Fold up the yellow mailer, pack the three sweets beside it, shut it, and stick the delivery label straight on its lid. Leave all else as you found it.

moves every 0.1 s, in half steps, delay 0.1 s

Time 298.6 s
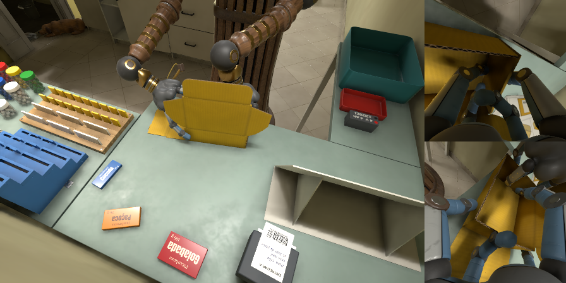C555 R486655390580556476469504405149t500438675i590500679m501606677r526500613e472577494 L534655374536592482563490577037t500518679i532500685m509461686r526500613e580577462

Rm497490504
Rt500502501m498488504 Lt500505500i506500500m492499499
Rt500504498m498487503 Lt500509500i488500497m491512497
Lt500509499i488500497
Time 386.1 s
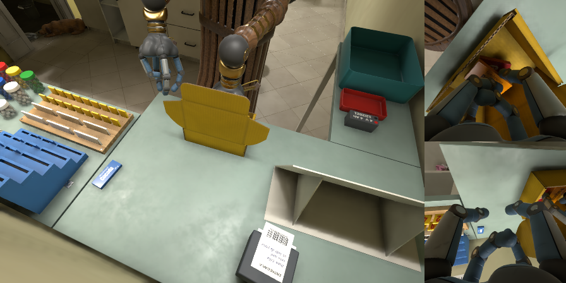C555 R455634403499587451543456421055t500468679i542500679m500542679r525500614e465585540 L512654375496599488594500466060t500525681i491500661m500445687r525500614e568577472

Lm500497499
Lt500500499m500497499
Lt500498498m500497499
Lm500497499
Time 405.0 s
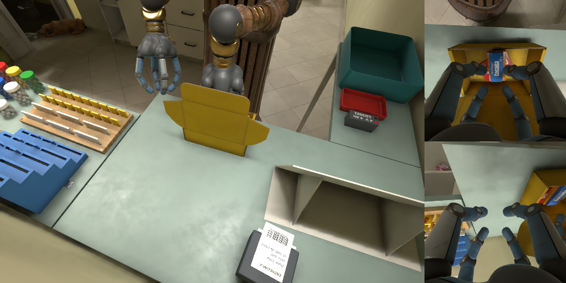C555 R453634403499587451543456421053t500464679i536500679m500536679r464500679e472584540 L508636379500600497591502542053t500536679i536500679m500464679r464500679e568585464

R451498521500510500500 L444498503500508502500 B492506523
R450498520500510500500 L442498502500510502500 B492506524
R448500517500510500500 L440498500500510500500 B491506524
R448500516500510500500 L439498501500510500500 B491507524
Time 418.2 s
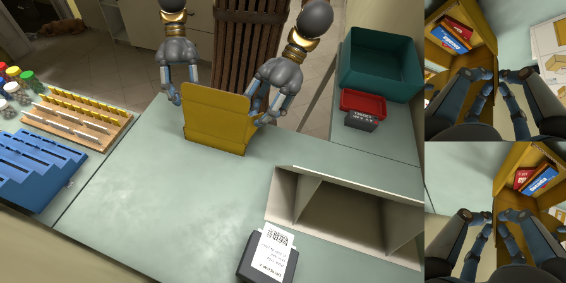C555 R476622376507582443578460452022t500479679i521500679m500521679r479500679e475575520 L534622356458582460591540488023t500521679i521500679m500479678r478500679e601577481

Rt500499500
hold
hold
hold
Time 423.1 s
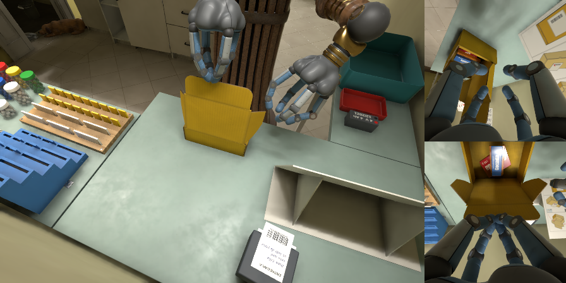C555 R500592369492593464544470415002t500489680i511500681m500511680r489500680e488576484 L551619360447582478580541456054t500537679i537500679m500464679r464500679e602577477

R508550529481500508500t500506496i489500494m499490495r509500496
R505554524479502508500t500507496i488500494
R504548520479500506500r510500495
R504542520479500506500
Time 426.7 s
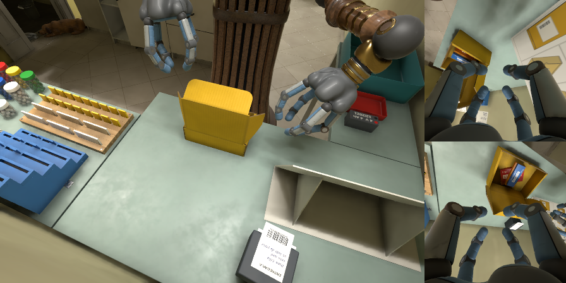C555 R474594381516591463571463440055t500463678i537500679m500537679r462499679e479577499 L556618347447585493580547462054t500537679i537500679m500464679r464500679e601573456

R454544475498474490500t500501500 L482492461512502500500
R456544472496474491500i499500500m500499500 L476492464512500500500
R456544472496474493500 L470494472510500498500
R457544472496474493500 L463494489506500499500
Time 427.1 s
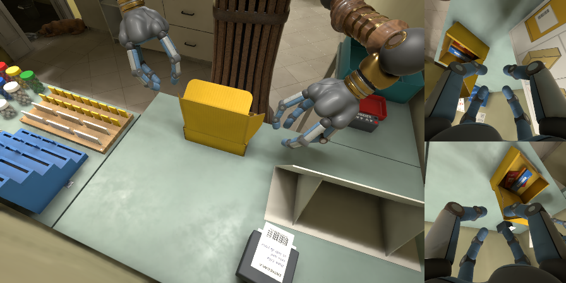C555 R464603375531589466579456457055t500463678i537500679m500537679r463500678e480577490 L552617338448585501580549466054t500537679i537500679m500464679r464500679e599568441

R464546473497476495500 L458496505504500499500
R493544475497482496500 L456498515
R520540479498490498500 L459498517
R522522487 L476498513
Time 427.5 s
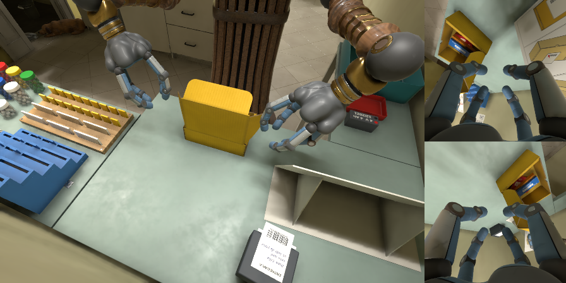C555 R458614369542586471583451473054t500463678i537500679m500537679r463500678e480575478 L542617337449586505580550468054t500537679i537500679m500464679r464500679e596566437

R510506498
hold
hold
hold
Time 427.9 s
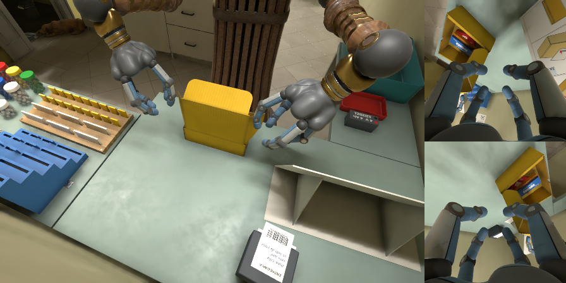C555 R461617367542586471583451474054t500463678i537500679m500537679r463500678e480575478 L539617339449586505580550468054t500537679i537500679m500464679r464500679e596567438

hold
R525498493 L475498507
R546498484500502500500 L451498512498502500500
R544498487 L457498517
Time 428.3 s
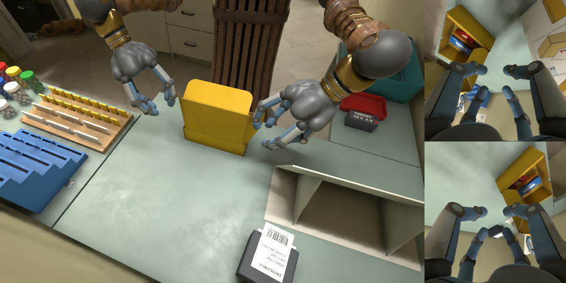C555 R463617366542586471583451474054t500463678i537500679m500536679r463500678e480575478 L537617339449586505580550468054t500537679i537500679m500464679r464500679e595567438

R530498498 L477498517
R521498504 L487498517
R518498507i500501500 L491498516i500499500
R516498509 L493498516
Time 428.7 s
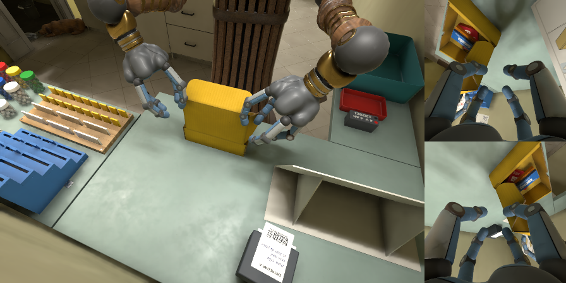C555 R470617364542586471583451473053t500463678i537499678m500536679r463500678e481575480 L531617342449586504580550467054t500537679i537501679m500464679r464500679e594567440

R514500507 L493500516
R515500503i500502501 L490500512i499498500
R516498501 L488500511
R516504507498500500500i501503501 L495504515
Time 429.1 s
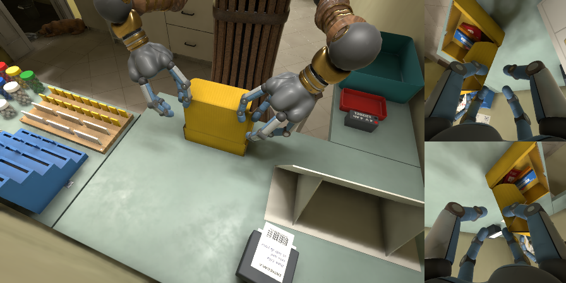C555 R473617365542586471583451473053t500463678i535498678m500536679r463500678e481576482 L529617345449586504580550466054t500537679i536502678m500464679r464500679e594568442

R514508518494502501500i503505501 L503508524496498503500i501496501
R514510528492502502500 L508510531495498503500i503495501
R515510534492502502500i504506502 L512512536493498504500
R515512536494502501500 L511514534493498504500i504494502
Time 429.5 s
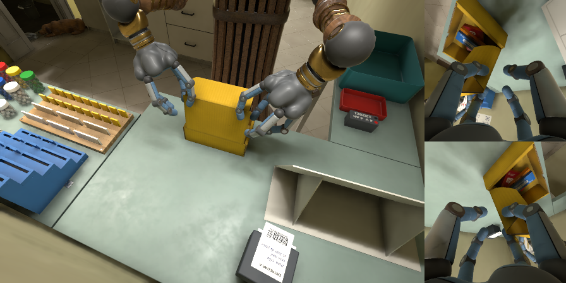C555 R475618368540586468583451474054t500463678i534498678m500536679r463500678e481577488 L529618349448585502580550466054t500537679i534502678m500464679r464500679e595570447

R513514532494502501500i504506502 L511516532495498503500i505494502
R512518530492502502500i504505501 L510518531495498503500
R512520528492502502500 L512520528495496503500i505495502
R512520528492502502500i504504501m501500500e484498550 L510520529493498504500
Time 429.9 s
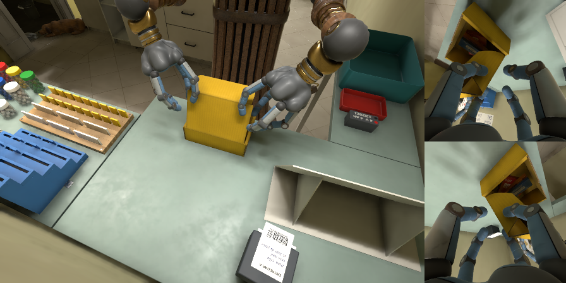C555 R477621375539585463584451475054t500463678i536501679m499537679r463500678e479577500 L531621355446584498579549464054t500537679i535500678m500464679r464500679e597574457

R512520526492502502500i503503501e481498547 L510520529493498504500
R512524526492502502500 L510524527495498503500
R509526525494502501500 L509526525495498503500
R509526523494502501500i502502501m502500500 L509528523493498504500i503498501
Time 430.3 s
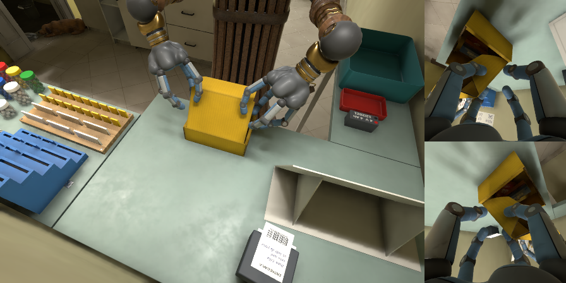C555 R479626380537583459584451477054t500463678i537501679m499537679r463500678e475577511 L533626360445583493579549463054t500537679i537498679m500463679r464500679e599576466

R508528519492502502500 L506530521493498504500i502498500
R506528517492502502500 L506530517494498501500i502499500
R503528516495502503500i501501500m502499500 L507528515494498501500i501499500
R500518508i500501500 L507518507
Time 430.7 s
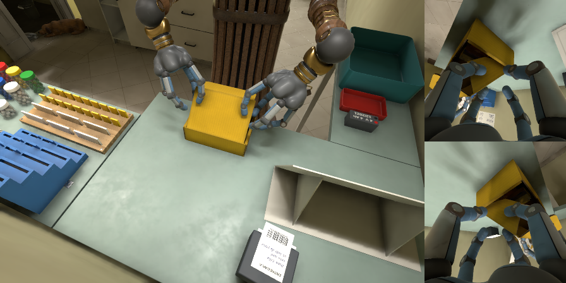C555 R481632384535581454584451478054t500463678i538501680m500537679r463500678e473575519 L535632364443581488578549462054t500537679i538498679m500463679r464500679e600577474

R493506504500500500500 L510506498i500499500
R490500500502500500500 L509500492502500500500i500499500m501501500
R490500500502500500500i498501499 L507500493504500499500i499500500
R494500501502500500500m501497499 Lm501501500
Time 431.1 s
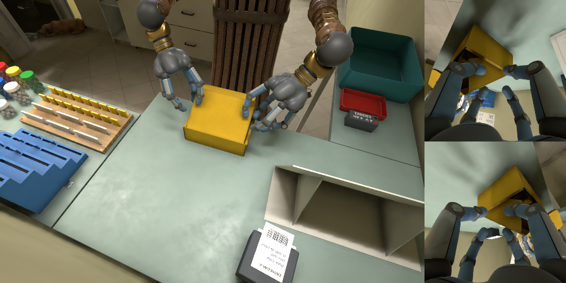C555 R479634385535581454585451478055t500463678i539501680m500538679r463500678e473575520 L536634364443581487578549462055t500537679i539499679m500463679r464500679e601577474

Li498501500
Ri499499499
Ri499498500
R502500502
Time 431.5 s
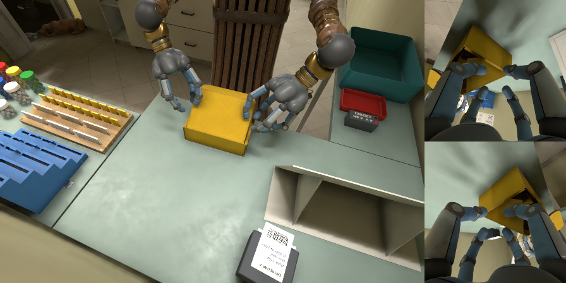C555 R478634385535582454584451478054t500463678i537502679m500537679r463500678e473575520 L537635363443581488578549462054t500537679i537499679m500463679r464500679e601577474

L502500502
hold
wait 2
R481476518500504502500
R469452537500512502500
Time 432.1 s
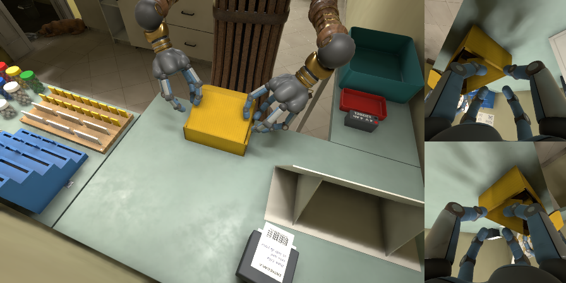C555 R479635385535582454584451478053t500463678i536500679m500536679r463500678e473575520 L537635363443581488578549462054t500537679i537499679m500463679r464500679e601577473

R493446557499524504500m500500501 L500498502
R531454569499532506500m499501500
R554458575499536506500
R562460571499538506500
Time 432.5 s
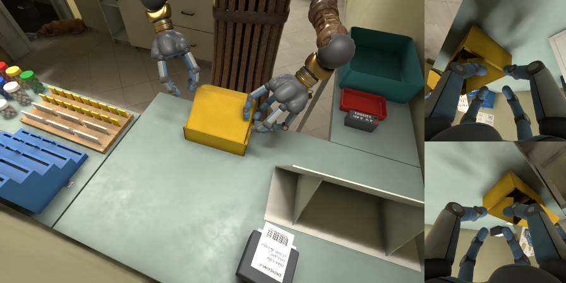C555 R477625395525583450581454464053t500463678i536500679m501536679r463500678e471571535 L537635363443581488578549462054t500537679i537499679m500464679r464500679e601577473

R571470559499540506500
R580486543497540505500
R590506518495536505500 Lm502501500
R593522495493532506500
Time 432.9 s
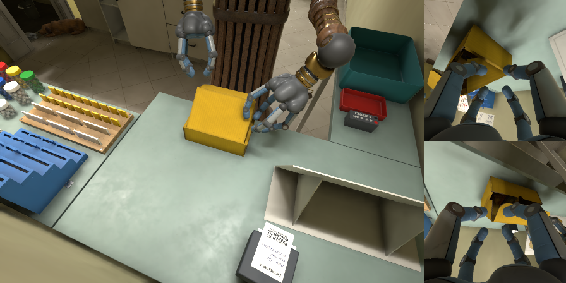C555 R491619408505583444569457442053t500463678i536500679m500536679r463500678e477565551 L537634363443581488578549462054t500537679i537499679m499463679r464500679e601577473

R592530481491530506500
R592532479491528506500
R592532481491528506500
R584532481491526506500
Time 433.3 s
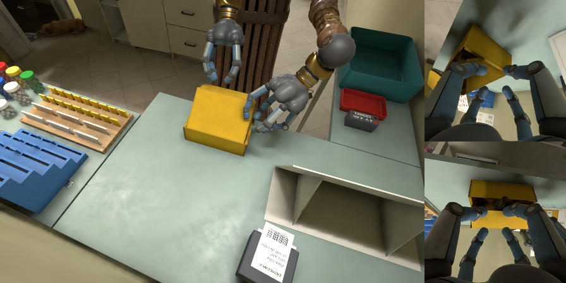C555 R511625405488579441556456430053t500463678i536500679m500536679r463500678e487568546 L537634363443581488578549462054t500537679i537499679m500463679r464500679e601577473

R547534480495514503500 Lm502502499
R508538480498504500500
R492530483
R491520487m500501501
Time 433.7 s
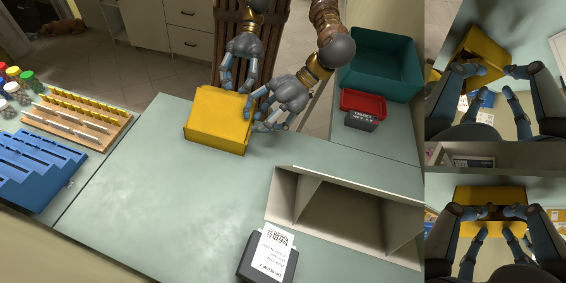C555 R522632400477576439548455425053t500463678i536500679m500536678r463500678e491571536 L537635363443581488578549462055t500537679i537499679m500463679r464500679e601577473

R492514489
R493512487r500500501
R493508485
R493508487 L500500502
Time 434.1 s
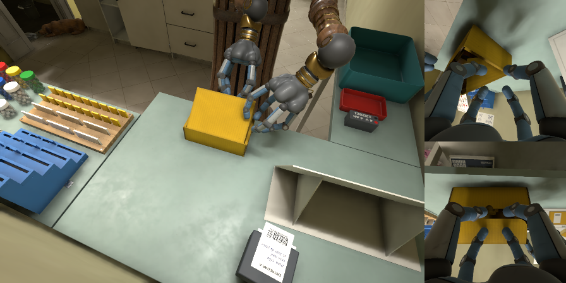C555 R520636397478576439548454425053t500463678i536500679m500536679r463500678e491572533 L537635363443581488578549462054t500537679i537499679m500464679r464500679e601577473

R496512493 L502504508498500500500
R498514500m499501501 L505508513498498500500
R501514504m499502501 L505508513498498500500
R501514506 L504508511496498501500
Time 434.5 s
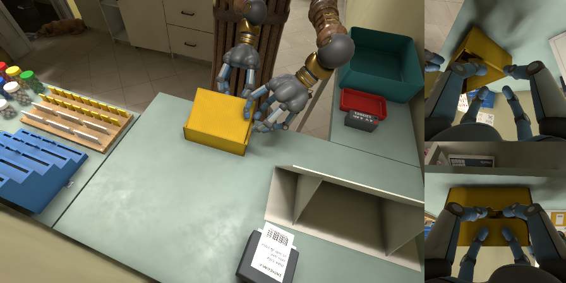C555 R520638395478576439548455425053t500463678i536500679m501536679r465500679e491573532 L537635364443581487579549463054t500537679i537499679m498463679r464500679e601577475

R501514506 L502508510m505502500
R501514504r498501500 L502510510498500500500
R501514504 L502510508498500500500m506502500
R499512504 L502510508496500501500m506501499
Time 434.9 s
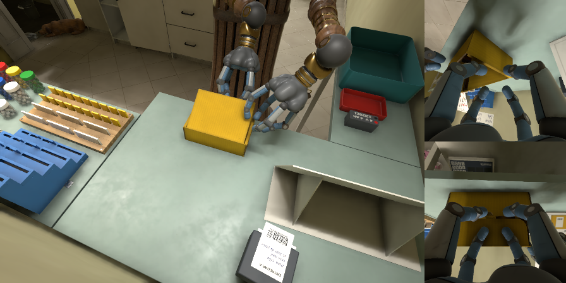C555 R520642396478576439548455425052t500463678i536500679m501535679r465500679e491572532 L538637366442580485579549462054t500537679i537499679m498464679r464500679e601577478

R499510506m498503501 L502512510m507501499
R501510506 L502514510496500501500
R501510506r497501501 L502516510
R501510506500500500500m497504500 L502516512498500498500m508502500
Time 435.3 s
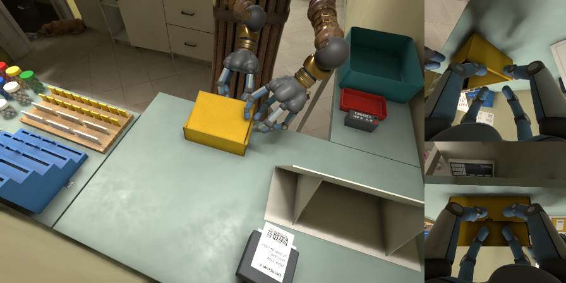C555 R520645398478576439548455425052t500463678i536500679m501535679r464500678e491572532 L538639367441579483578549462054t500537679i537499679m498463679r464500679e602577481

L502510510498500498500m509502500
R500500502 Li501501500
Li503502500m510503499
Rm498504502r497502502
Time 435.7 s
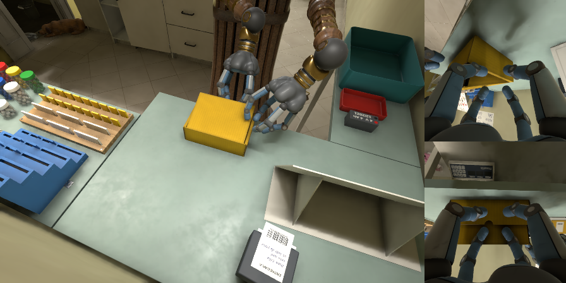C555 R521646398478577440548455425053t500463678i536500679m500536678r464500678e491572533 L539641368441579481578549462055t500537679i534498678m498463679r464500679e602577482

R500498502 L499504504501502496500i503502501m510503499
R502494512 L500506508505502487500i503502501m510503499
R504488522 L500506510509502476500m510503499
R493476528502500500500m498502501 L500504510509502465500i504502502
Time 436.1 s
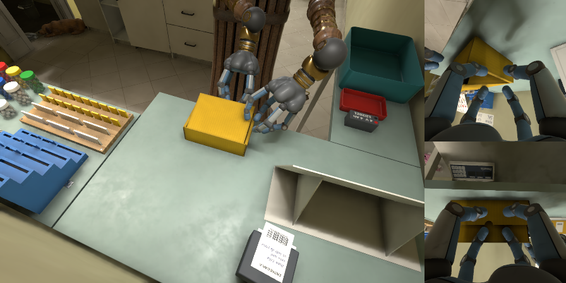C555 R521646399478577440548455425054t500463678i536500679m500537679r463500680e491572533 L539641368444581483580547463054t500537679i534500678m500463679r464500679e602577481

R482466532506500499500m501498499r501499499 L498504509510502461500i505501503
R476462533507500496500 L497504505512502459500i506501503
R474460534507500496500m502497499r502499499 L497504505512502459500i504500502
R474460534508502498500 L496500503510500459500i499499499
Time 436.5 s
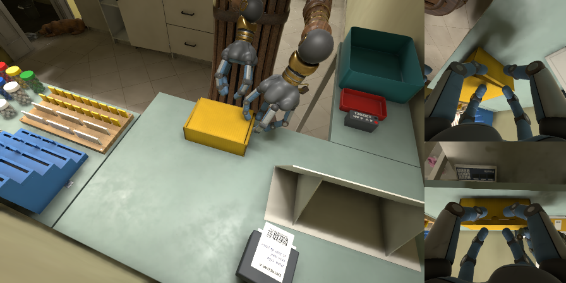C555 R518640406479579442548457424055t500463678i536500679m499538679r463501679e490570540 L540643370467594491589528465053t500537679i538501680m506465678r464500679e599577474

R478462531506502499500 L495502503510500461500
R486476519504500499500 L496502501510500467500m501500500
L498504500507502474500m499500500
L498504500503502485500i499500500
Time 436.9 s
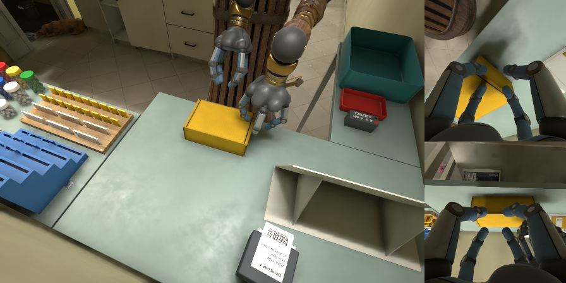C555 R513633412480582446547460421053t500463678i536500679m500536679r463500679e490567547 L540643370493600498594506466052t500537679i537500679m508465678r464500679e594575463

L500504502m498499501
L502504502m497498501
Lm496498502
Lm495497502
